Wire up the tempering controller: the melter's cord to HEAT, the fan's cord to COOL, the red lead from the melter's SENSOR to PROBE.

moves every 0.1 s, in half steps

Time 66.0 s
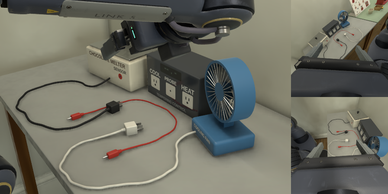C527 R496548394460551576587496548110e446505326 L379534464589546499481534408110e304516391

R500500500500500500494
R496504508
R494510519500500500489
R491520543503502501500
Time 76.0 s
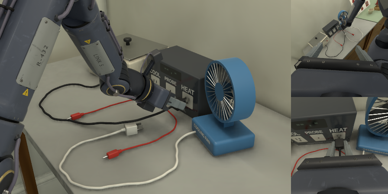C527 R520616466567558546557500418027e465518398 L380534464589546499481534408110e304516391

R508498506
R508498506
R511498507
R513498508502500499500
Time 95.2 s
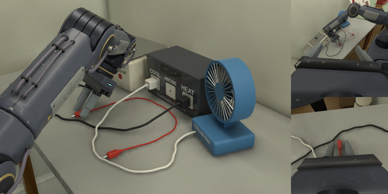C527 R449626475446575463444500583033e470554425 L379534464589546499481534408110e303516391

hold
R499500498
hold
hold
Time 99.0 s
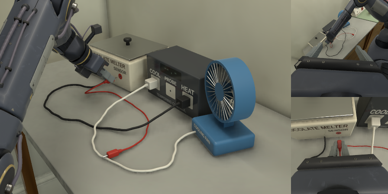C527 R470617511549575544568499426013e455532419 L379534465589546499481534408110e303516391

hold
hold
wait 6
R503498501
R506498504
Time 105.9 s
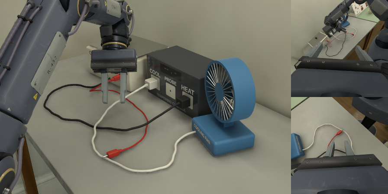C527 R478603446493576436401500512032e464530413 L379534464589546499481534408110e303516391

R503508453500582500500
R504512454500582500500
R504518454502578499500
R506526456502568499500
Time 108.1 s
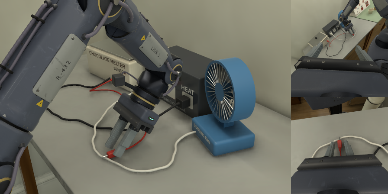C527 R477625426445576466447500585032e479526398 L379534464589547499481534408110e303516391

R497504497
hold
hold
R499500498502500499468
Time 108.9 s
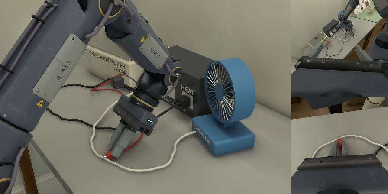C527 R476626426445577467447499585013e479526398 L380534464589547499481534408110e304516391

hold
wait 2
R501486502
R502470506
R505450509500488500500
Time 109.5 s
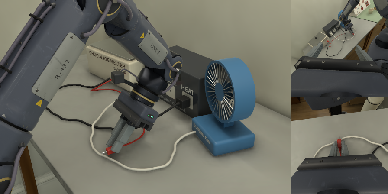C527 R476623427445577467447499585013e478525397 L380534464589547499481534408110e304516391

R509436510500474500500
R512436511500450500500
R516444510498434501500
R517452513498422501500
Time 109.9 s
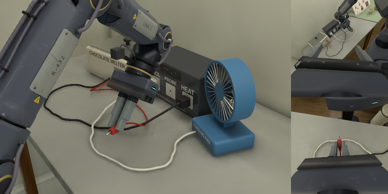C527 R480609430462577448419499558013e474524399 L380534464589547499481534408110e304516391

R521458518500420500500
R523464524500422500500
R525468530499422498500
R526474536499422498500
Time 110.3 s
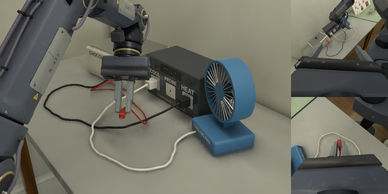C527 R485602435496577436400499505013e469524404 L380534464589547499481534408110e304516391

R528478539500420500500
R529486543500422500500
R526490548502422499500
R527496550502420499500
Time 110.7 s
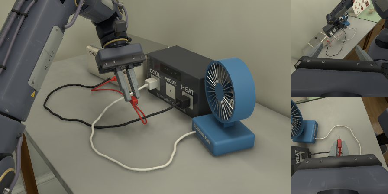C527 R491600445531577444413499451013e463524407 L379534464589547499481534408110e303516391

R525498551500422500500
R526500553500422500500
R524502555502420499500
R524506555502420499500
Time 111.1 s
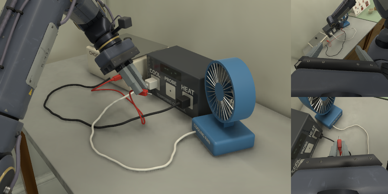C527 R496600457557576469453499412013e461521405 L379534464589547499481534408110e304516391

R522508554503422501500
R522510554501422502500
R519510553502424499500
R516514549502426499500
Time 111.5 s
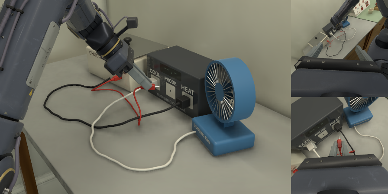C527 R500602467564576499501499400013e464518400 L379534464589546499481534408110e304516391

R514518544503430501500
R516524541501434502500
R518530541500440500500
R519538534502456499500
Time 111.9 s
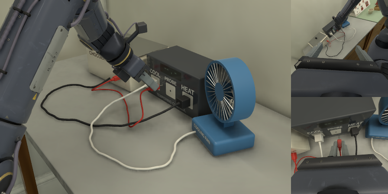C527 R504608477556577531550498413013e470518395 L379534464589546499481534408110e304516391

R519542525503474501500
R517536513501488502500
R513522506
R504510501
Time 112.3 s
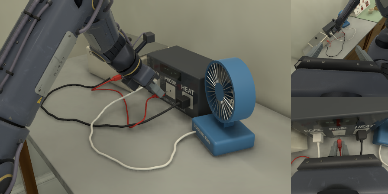C527 R507615480553577536557499418013e473522397 L380534464589547499481534408110e303516391

hold
R499498498
hold
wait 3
R502498499
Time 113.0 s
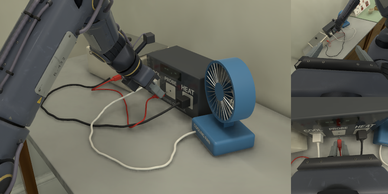C527 R507615480553577536557499418013e473522397 L379534464589547499481534408110e304516391

R506498500
R509498503
R508498504
R508498504
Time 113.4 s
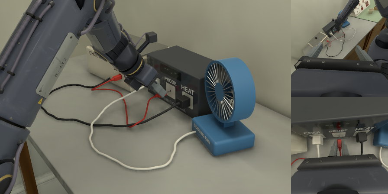C527 R508615481553577536557499418013e474523398 L379534464589547499481534408110e304516391

R508498504
R508498504
R508498504
R509498503
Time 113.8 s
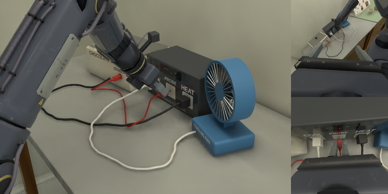C527 R510615482553577536557499418013e475524398 L379534464589546499481534408110e303516391

R510498505
R513498506
R513498506
R513498506
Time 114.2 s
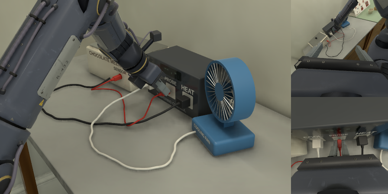C527 R511615483552578535557499418013e475524399 L379534464589546499481534408110e303516391

R515498508
R515500508
R515500508503500497500
hold
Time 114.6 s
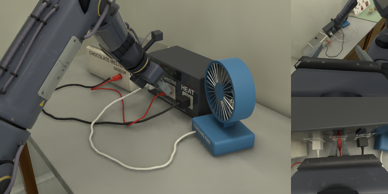C527 R512615484553577536557499418013e476525399 L379534464589546499481534408110e303516391

hold
R504498499
R499498496
hold
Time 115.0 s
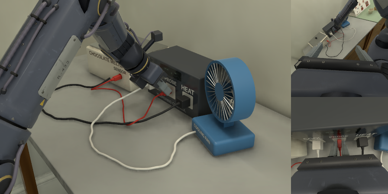C527 R512615484553577536557499418013e475525399 L380534465589547499481534408110e304516391

R499498496
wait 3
R499498496500502500519
hold
hold
R499498496500500500500
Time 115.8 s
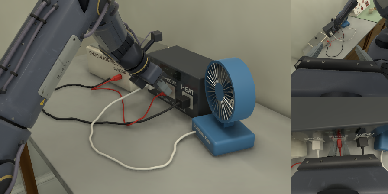C527 R512615484553577536557499418024e475525399 L379534464589547499481534408110e303516391

hold
hold
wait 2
R492488494
R483472487
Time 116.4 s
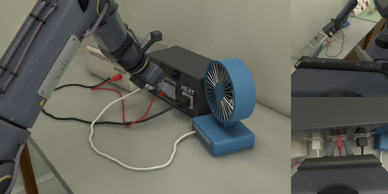C527 R512615483553577536557499418032e475524398 L380534464589547499481534408110e303516391

R467446477501500497500
R456428468504500494500
R445414461507500489500
R441412456510500486524
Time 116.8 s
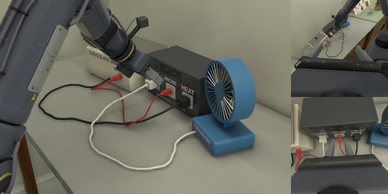C527 R505603479555574538557499418032e469515390 L379534464589546499481534408110e303516391

R437412455513500483500
R439418455513500483540
R448432462510502486540
R458444469507502489538
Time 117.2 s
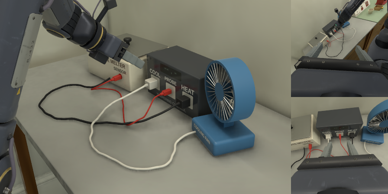C527 R491584469564563544557500418056e461506377 L379534464589546499481534408110e304516391

R472462478
R482478485501500497500
R491490492
hold
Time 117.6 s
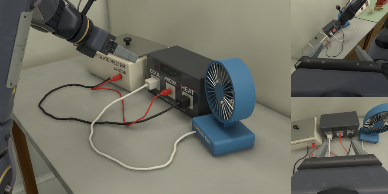C527 R486579466566560545557500418080e459504373 L379534464589546499481534408110e304516391

hold
hold
hold
hold
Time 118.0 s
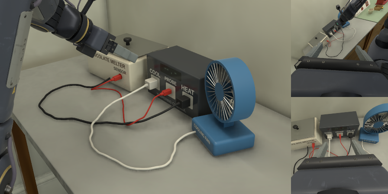C527 R486579466566560545556500417080e459504373 L379534464589546499481534408110e304516391

hold
hold
hold
hold
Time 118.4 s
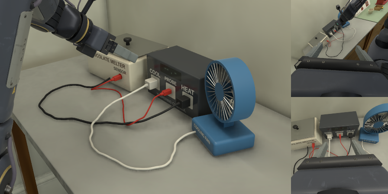C527 R486579466566560545556500417080e459504373 L379534464589546499481534408110e303516391

done
